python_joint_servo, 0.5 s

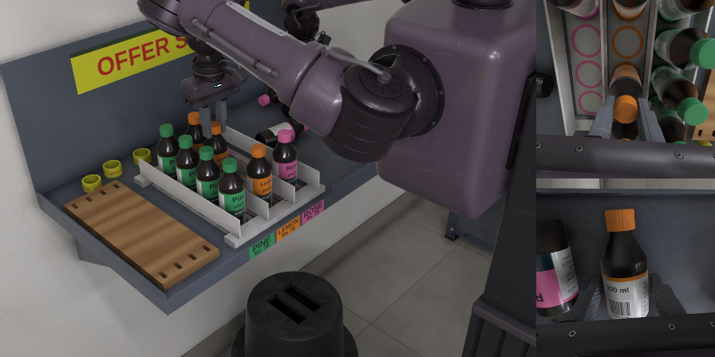R joints 93 23 -122 45 -69 23 20, 638 -289 27, 0 0 -100, -100 -9 0, 58. L joints 113 15 -121 82 -68 25 152, 549 84 131, 0 0 -100, 6 100 0, 26. Torso joints 770. Base. Camera -314 784 743, 59 -58 -56, -71 -70 -2
right.servo_j([1.620, 0.393, -2.127, 0.777, -1.205, 0.406, 0.358])
right.gripper.move(0.058)
left.servo_j([1.974, 0.268, -2.115, 1.433, -1.189, 0.436, 2.660])
left.gripper.move(0.026)
torso.move(0.770)
base.move(0.000, 0.000, 0.000)

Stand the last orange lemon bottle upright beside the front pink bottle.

right.servo_j([1.619, 0.393, -2.127, 0.776, -1.205, 0.408, 0.356])
right.gripper.move(0.042)
left.servo_j([1.972, 0.266, -2.115, 1.430, -1.189, 0.436, 2.659])
left.gripper.move(0.042)
